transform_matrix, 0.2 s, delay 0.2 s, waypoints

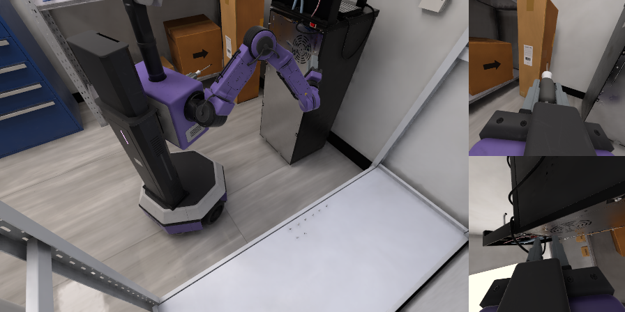R 577 -411 820, 84 40 38, 19 44 -88, 23. L 488 300 558, 100 0 0, 0 -100 -5, 29. Base. Camera -403 -727 1312, 51 41 -76, 60 -80 -3
right matrix: 0.514 0.185 0.838 0.577 -0.804 0.443 0.396 -0.411 -0.298 -0.877 0.377 0.820; gripper: 0.023
left matrix: -0.001 0.002 1.000 0.488 -0.051 -0.999 0.002 0.300 0.999 -0.051 0.001 0.558; gripper: 0.029
base: 0.000 0.000 0.000

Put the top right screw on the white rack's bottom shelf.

right matrix: 0.514 0.187 0.837 0.596 -0.805 0.443 0.395 -0.402 -0.297 -0.877 0.378 0.829
left matrix: 0.005 0.000 1.000 0.488 -0.049 -0.999 0.000 0.300 0.999 -0.049 -0.005 0.558; gripper: 0.020
base: 0.000 0.000 -0.001
